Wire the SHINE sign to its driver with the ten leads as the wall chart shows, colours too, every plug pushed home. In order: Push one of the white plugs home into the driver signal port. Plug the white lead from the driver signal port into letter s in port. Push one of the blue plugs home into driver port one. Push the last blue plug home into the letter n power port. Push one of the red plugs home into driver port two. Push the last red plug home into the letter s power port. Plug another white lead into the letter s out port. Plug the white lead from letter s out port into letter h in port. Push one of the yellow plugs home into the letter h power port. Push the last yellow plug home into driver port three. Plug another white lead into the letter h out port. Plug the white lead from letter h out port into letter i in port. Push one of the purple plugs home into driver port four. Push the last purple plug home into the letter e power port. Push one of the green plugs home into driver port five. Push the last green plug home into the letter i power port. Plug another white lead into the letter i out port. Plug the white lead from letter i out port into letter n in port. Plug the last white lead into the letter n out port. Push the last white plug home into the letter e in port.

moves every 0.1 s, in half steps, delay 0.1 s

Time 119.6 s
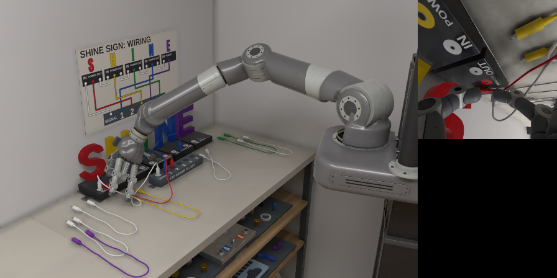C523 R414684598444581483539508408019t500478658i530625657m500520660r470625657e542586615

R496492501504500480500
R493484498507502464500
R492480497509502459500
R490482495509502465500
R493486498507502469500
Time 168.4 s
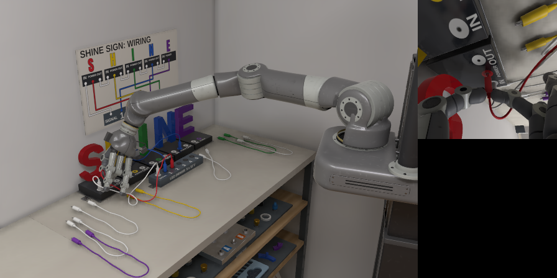C523 R411682597454584471550497413006t500486657i530604672m500516659r470606671e539601612

hold
hold
R503504503
R505504506
R505506506
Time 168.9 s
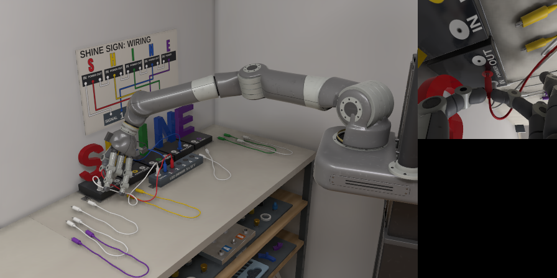C523 R411682597454584471550497413006t500486657i530600673m500516659r470606672e539601612

R505506506
R504508504503500494500
R501508501508502488500
R499506499511502482500
R499506499514504477500
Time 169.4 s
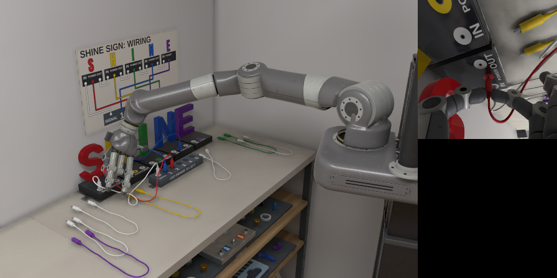C523 R412682598459587474549497413006t500486657i530600673m500516659r470606672e538600611

R499506499515504475500
R499506499517504474500
R499504499515504478500
R499504499514504482500
R501504499508502488500
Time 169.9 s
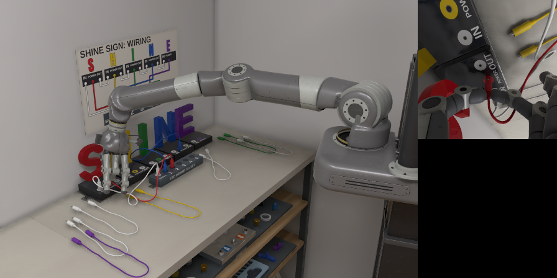C523 R412682598478597488545499411006t500486657i530600673m500516659r470606672e524598593

R501504499505502493500
hold
hold
Ri500503499m500497499r500507495
Ri500509496r500510493
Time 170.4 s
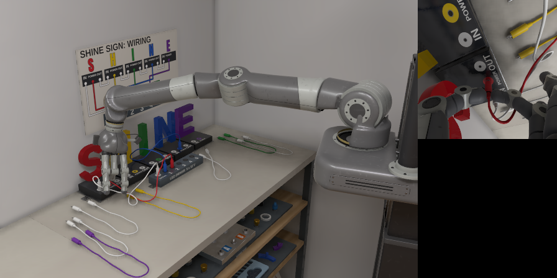C523 R413682598481598490544500410006t500486657i530601673m500516659r470606671e522599590

R500506500i500512493r500512491
Ri500511493r500511492
Ri500508494r500508493
Ri500505496
R499506499i500503497r500505496
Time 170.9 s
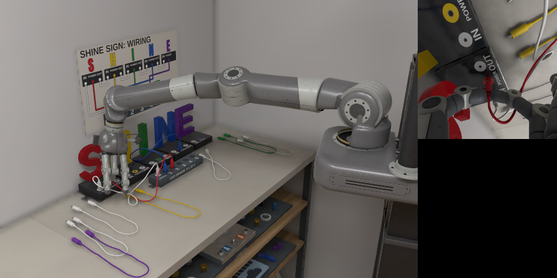C523 R413682598481598490544500410007t500486657i530615664m500516659r470615665e522599590

hold
hold
hold
hold
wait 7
R500510500
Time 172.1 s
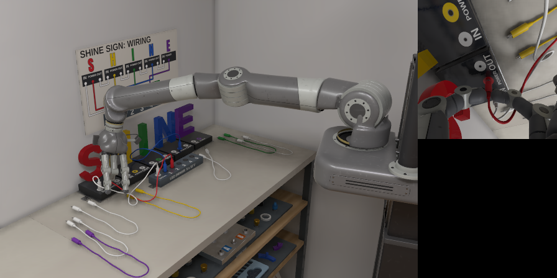C523 R412682598481598490544500410007t500486657i530617663m500516659r470621661e522599590

R500512500
R501514499
R501516499
R501516499
hold
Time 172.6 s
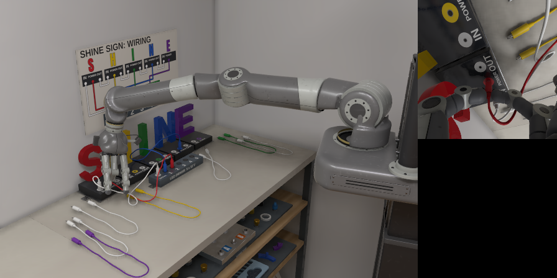C523 R413683599481598491544500410007t500486657i530617663m500516658r470621661e522599590

R499516499
R499512499
hold
R499510499500498497500t500503499i500500501m500495499r500499500
hold
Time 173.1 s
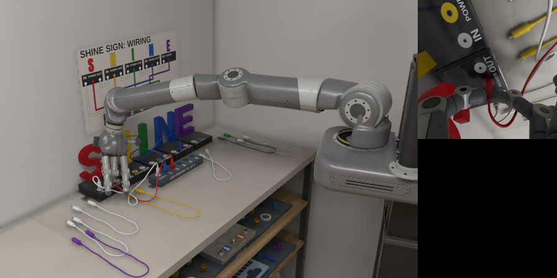C523 R413684599481598491544500410007t500487656i530617663m500516659r470620661e521600589

Rt500504499i500498502m500493498r500499500
Rm500492498r500496503
R500510497499500499500t500505498m500491497
R500512497499506499500
R501512499500514497500t500506497i500498501m500490496r500497502
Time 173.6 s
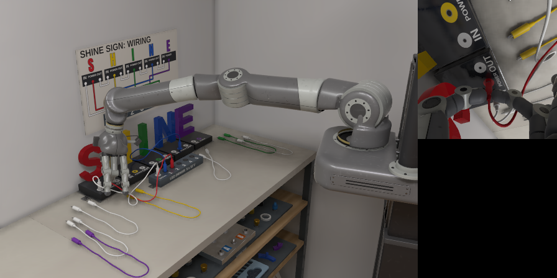C523 R412684599481598491542500409007t500487656i530615665m500516659r470616664e522599590

R501512499500518497500
R500512497500520500500t500507497i500498501m500488495r500498502
R500516497500516500500
R501518499i500499501m500486494r500498501
R500522497
